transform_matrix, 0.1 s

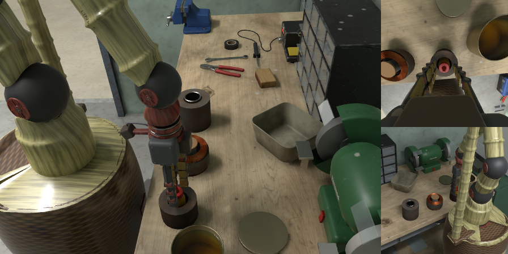R 320 -81 92, 0 0 -100, -7 -100 0, 48. Camera 446 -580 693, -12 76 -64, 99 9 -8
matrix: 0.998 -0.067 0.001 0.320 -0.067 -0.998 -0.005 -0.081 0.001 0.005 -1.000 0.092; gripper: 0.048

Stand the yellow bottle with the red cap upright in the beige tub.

matrix: 0.998 -0.066 0.003 0.320 -0.066 -0.998 -0.005 -0.081 0.003 0.005 -1.000 0.092; gripper: 0.025
